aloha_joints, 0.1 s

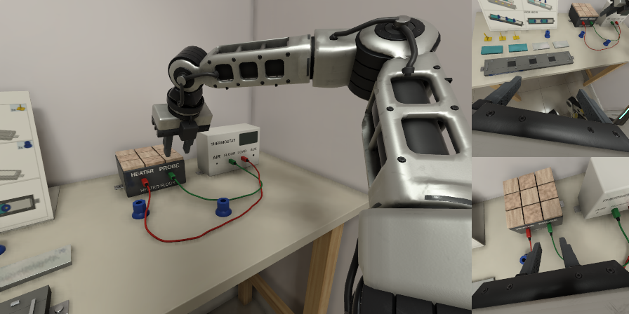R joints -21 131 27 97 -77 62 48, 520 -383 134, 52 -17 -83, -32 -95 0, 36. L joints 22 105 39 134 -48 72 18, 274 192 226, 56 -47 -68, -66 -75 -3, 110. Torso joints 232. Base. Head -52 20. Camera 97 -73 296, 58 -74 -34, -78 -62 0
[0.379, 1.833, 0.686, 2.343, -0.833, 1.257, 0.320, 1.00, -0.369, 2.279, 0.472, 1.688, -1.347, 1.077, 0.844, 0.33, 0.232, 0.000, 0.000, 0.000, -0.902, 0.346]

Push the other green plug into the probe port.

[0.379, 1.834, 0.686, 2.343, -0.834, 1.257, 0.321, 1.00, -0.349, 2.270, 0.467, 1.708, -1.359, 1.073, 0.859, 0.33, 0.232, 0.000, 0.000, 0.000, -0.901, 0.347]
